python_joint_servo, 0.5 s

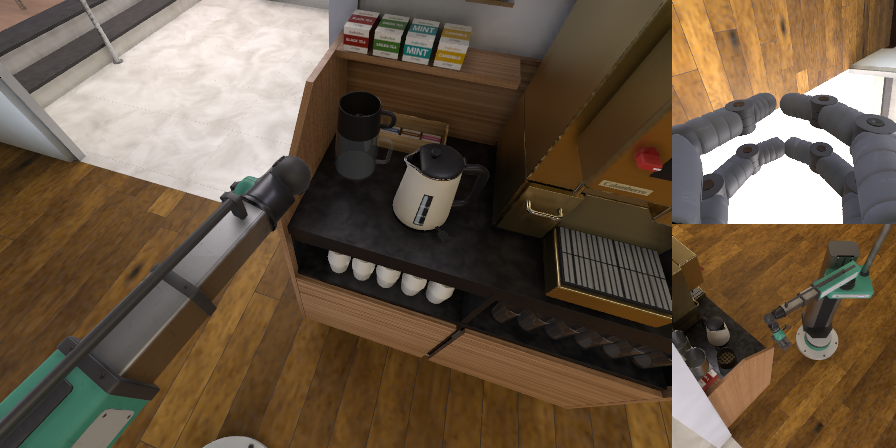R joints 57 101 133 43 -97 -91, 562 -481 111, 50 48 -73, 60 42 68, 2, tips 18 -12 143, 18 5 142, -18 7 142, -18 -7 142. Torso joints 889. Camera 55 -499 703, 50 -25 -83, -44 -90 1
arm.servo_j([0.994, 0.101, 0.133, 0.750, -1.699, -1.592])
arm.gripper.move(0.002)
arm.move_thumb(0.018, -0.012, 0.143)
arm.move_index(0.018, 0.005, 0.142)
arm.move_middle(-0.018, 0.007, 0.142)
arm.move_ring(-0.018, -0.007, 0.142)
torso.move(0.889)

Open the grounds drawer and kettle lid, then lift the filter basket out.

arm.servo_j([1.189, 0.103, 0.134, 0.844, -1.644, -1.522])
arm.gripper.move(0.026)
arm.move_thumb(0.018, -0.020, 0.146)
arm.move_index(0.018, 0.021, 0.147)
arm.move_middle(-0.018, 0.021, 0.147)
arm.move_ring(-0.018, -0.021, 0.147)
